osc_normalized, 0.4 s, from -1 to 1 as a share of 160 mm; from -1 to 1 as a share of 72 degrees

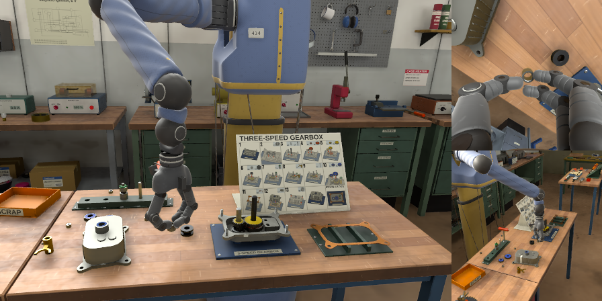R 847 -356 75, 1 0 -100, -69 73 -1, 7, tips 0 -17 159, 15 20 161, -15 3 158. Base. Camera 1659 -273 552, -95 6 -31, 6 100 2

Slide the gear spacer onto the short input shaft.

[-0.253, 0.562, 0.233, -0.002, 0.003, 0.550, 1.00, 0.000, 0.000, 0.000, 0.000, 0.000, 0.000, 0.000, 0.000, 0.000, 0.000, 0.000, 0.000]
